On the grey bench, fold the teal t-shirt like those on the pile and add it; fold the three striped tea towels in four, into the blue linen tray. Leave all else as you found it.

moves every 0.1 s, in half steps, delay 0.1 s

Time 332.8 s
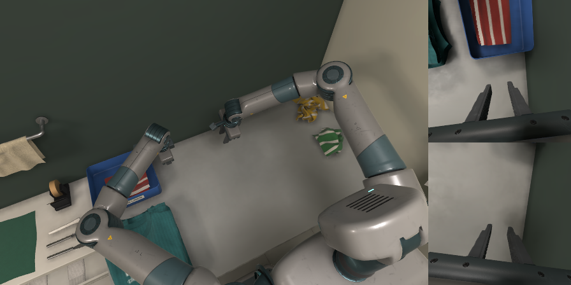C553 R501736433485595529466468588038e587635406 L437736406492595530459470586040e413679307

R598506493512540494500e540502510
R600508494512542494500
R602510495510540494500e539514512
R602510495510540494500e542522513
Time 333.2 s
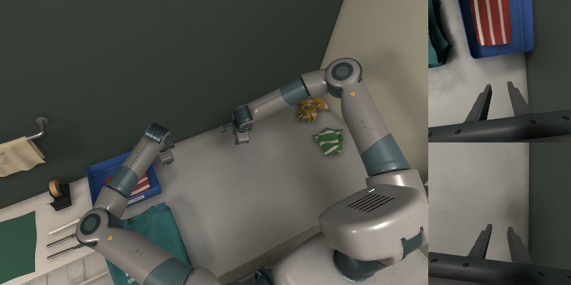C553 R516737433495593537485463592038e594633407 L437736406492595530459470586040e413679306

R605512494510540494500
R605514494512542494500
R606514495512542494500e539524512
R608514496512542494500e549534514
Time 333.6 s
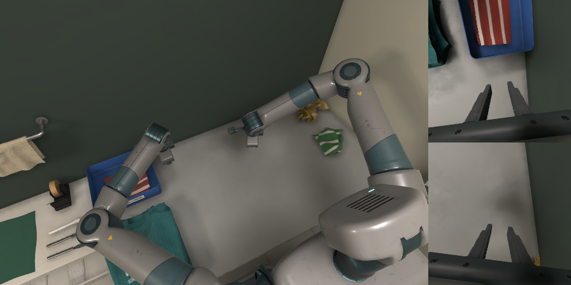C553 R533739432506590542505457590038e601635408 L437736406492595530459470586040e413679307

R609516494510540494500
R611518495510540494500
R611518495510540494500
R611518495512542494500e549538510
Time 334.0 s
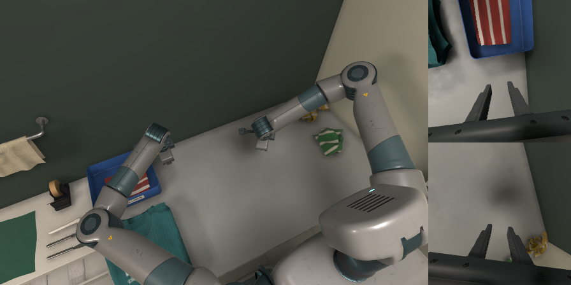C553 R550742432519588544523452585038e609639410 L437736406492595530459470586040e413679307

R613520496512542494500e553548510
R614522497512542494500
R616526497510540494500
R616528497510540494500
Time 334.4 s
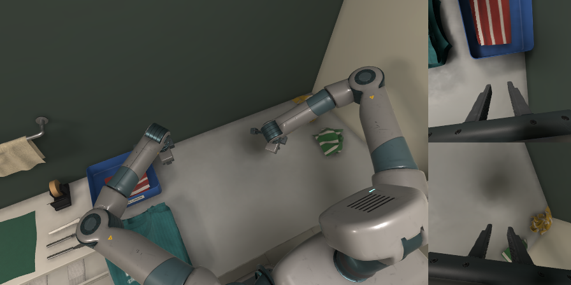C553 R568746431531584544540446574038e618645412 L437736406492595530459470586040e413679307

R617532496510540494500e564554501
R619534496512540493500e564562499
R621538497512542494500e568558497
R622540500512540494500e561546493
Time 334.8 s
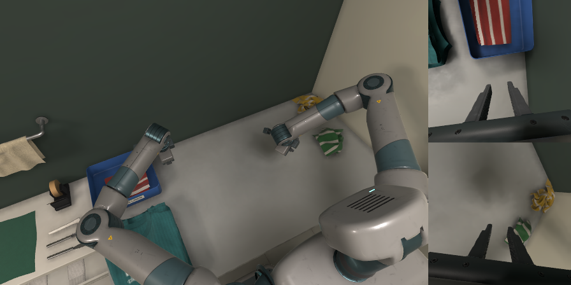C553 R586751431544581540554441560038e628652412 L437736406492595530459470586040e413679307

R620540499512540494500e557536492
R621542497510540494500
R616542497510538494500
R601538497509532495500
